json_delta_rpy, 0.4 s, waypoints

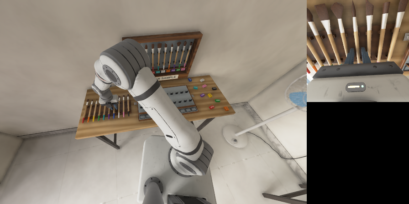R 349 469 14, -1 -1 -100, 24 -97 0, 22. Base. Camera -6 156 655, 55 4 -83, 8 -100 0

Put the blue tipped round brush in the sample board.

{"arm": {"position": {"x": 0.5, "y": -0.3, "z": -1.6}, "rotation": {"roll": 0.5, "pitch": 0.1, "yaw": 0.0}, "grip": 0.00}}
